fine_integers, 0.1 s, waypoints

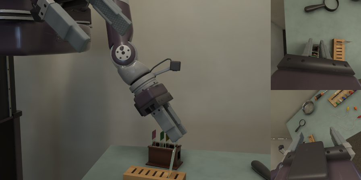R 324 -364 307, 72 -13 -69, -39 -89 -24, 94. L 426 -110 80, 59 -14 -79, -24 -97 -1, 25. Camera 470 -860 292, -19 97 -15, 98 19 0
32408,-36444,30666,-27333,7274,-12189,9400,42644,-10999,8014,28874,-3583,9856,2536

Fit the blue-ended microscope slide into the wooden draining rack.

32369,-36406,30686,-27333,7283,-12201,9400,42611,-11006,9073,28852,-3624,9801,2083
